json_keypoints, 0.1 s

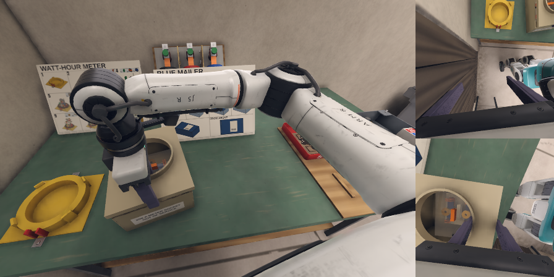R 375 40 128, -1 0 -100, -100 0 1, 63. L 139 507 413, 0 0 -100, 0 -100 0, 128. Base. Head -20 44. Camera 148 -28 492, 68 -25 -69, -34 -94 0
{"right": {"points": [376.0, 40.5, 248.2, 416.2, 40.2, 127.8, 333.6, 40.0, 128.6]}, "left": {"points": [139.2, 506.7, 532.7, 139.1, 432.9, 412.6, 139.0, 580.9, 412.8]}, "base": [0.0, 0.0, 0.000], "head": [-0.350, 0.768]}

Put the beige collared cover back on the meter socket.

{"right": {"points": [374.4, 41.1, 240.6, 412.5, 41.3, 121.2, 339.9, 41.3, 120.1]}, "left": {"points": [138.6, 506.4, 532.6, 138.5, 432.5, 412.5, 138.5, 580.5, 412.6]}}
